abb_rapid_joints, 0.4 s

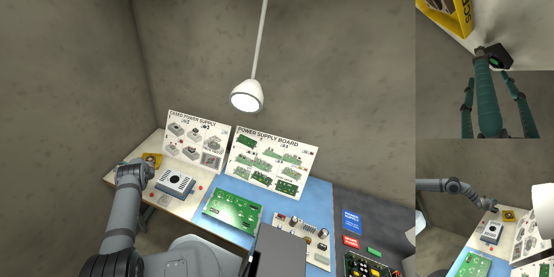R joints -33 87 90 53 92 40 -54, 694 -331 52, 80 -16 -58, -57 12 -81, 88. Torso joints 865. Base. Camera -25 92 888, 32 -69 -65, -91 -42 0
MoveAbsJ [-32.7,87.0,89.7,53.3,91.9,40.2,-53.7], vmax, fine, tool0;
g_MoveTo 88.2;
Set_torso [865.4];
Set_base [0.0,0.0,0.0];

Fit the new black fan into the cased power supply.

MoveAbsJ [-31.3,85.6,92.1,51.3,92.1,40.5,-54.5], vmax, fine, tool0;
g_MoveTo 66.2;
Set_base [-0.1,0.0,0.0];
